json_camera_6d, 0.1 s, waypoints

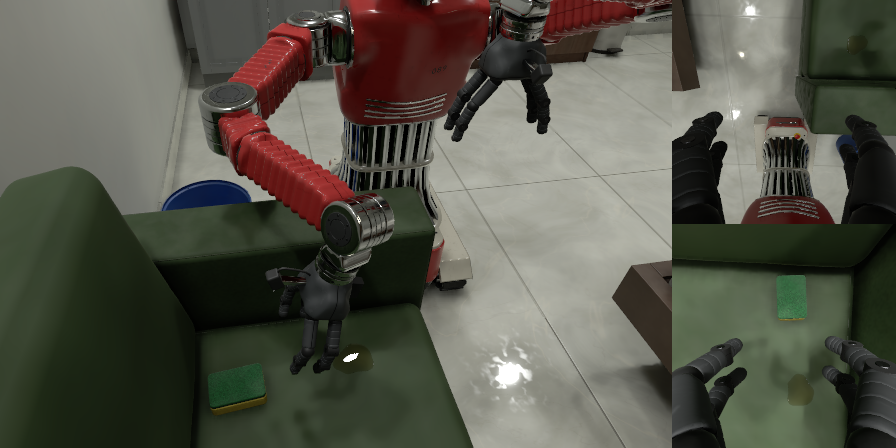R -55 177 731, -35 75 56, -25 -65 72, 88, tips 18 -52 147, 18 52 146, -18 52 146, -18 -52 146. L 268 -166 779, 0 75 67, -99 11 -13, 126, tips 18 74 147, 18 -74 147, -18 -74 147, -18 74 147. Camera 1195, 0 -75 -66
{"right": {"position": [-0.055, 0.177, 0.731], "rotation": [-0.904, -0.114, -0.413, -0.247, -0.649, 0.720], "gripper": 0.088, "thumb": [0.018, -0.052, 0.147], "index": [0.018, 0.052, 0.146], "middle": [-0.018, 0.052, 0.146], "ring": [-0.018, -0.052, 0.146]}, "left": {"position": [0.268, -0.166, 0.779], "rotation": [0.165, 0.658, -0.735, -0.986, 0.107, -0.126], "gripper": 0.126, "thumb": [0.018, 0.074, 0.147], "index": [0.018, -0.074, 0.147], "middle": [-0.018, -0.074, 0.147], "ring": [-0.018, 0.074, 0.147]}}

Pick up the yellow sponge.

{"right": {"position": [-0.098, 0.195, 0.750], "rotation": [-0.914, -0.133, -0.383, -0.218, -0.635, 0.741], "gripper": 0.088, "thumb": [0.018, -0.052, 0.147], "index": [0.018, 0.053, 0.147], "middle": [-0.018, 0.053, 0.147], "ring": [-0.018, -0.053, 0.147]}, "left": {"position": [0.267, -0.166, 0.779], "rotation": [0.165, 0.657, -0.736, -0.986, 0.107, -0.125], "gripper": 0.126, "thumb": [0.018, 0.074, 0.147], "index": [0.018, -0.074, 0.147], "middle": [-0.018, -0.074, 0.147], "ring": [-0.018, 0.074, 0.147]}}
